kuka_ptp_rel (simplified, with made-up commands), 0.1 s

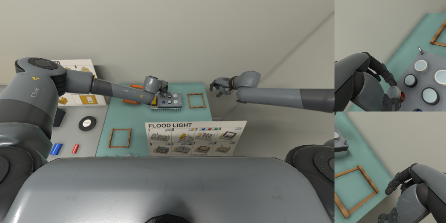R joints 60 86 -98 111 40 -18 51, 553 -303 127, 1 -1 -100, 91 41 0, 22, tips 17 20 123, 26 73 125, 6 44 75, -13 40 66. L joints 73 44 -106 100 24 -43 92, 573 24 86, 0 0 -100, -94 33 0, 11, tips 17 -28 123, 25 -64 125, 6 -45 64, -14 -43 56. Torso joints 752. Base. Head 0 62. Camera 115 0 688, 47 0 -88, 0 -100 0

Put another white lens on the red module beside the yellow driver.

R: GRIP(22.3)
L: PTP_REL {A1 -0.51, A2 -0.47, A3 -0.01, A4 -0.45, A5 -0.76, A6 -0.79, A7 0.46}
L: GRIP(0.0)
